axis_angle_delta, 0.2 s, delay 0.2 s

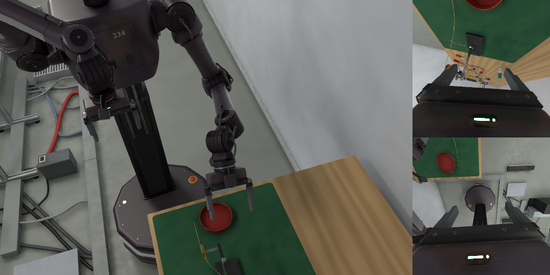R 372 -51 1198, 0 0 -100, 0 -100 0, 110. L 599 193 969, 69 -12 -71, 3 99 -14, 110. Camera 1198 20 1985, -66 14 -74, 31 94 -10

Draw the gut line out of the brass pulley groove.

right position: 0.0 -0.1 0.0; rotation: 0.72 -0.69 -0.08 0.1
left position: -2.0 -6.4 -0.6; rotation: 0.00 0.98 0.18 11.3
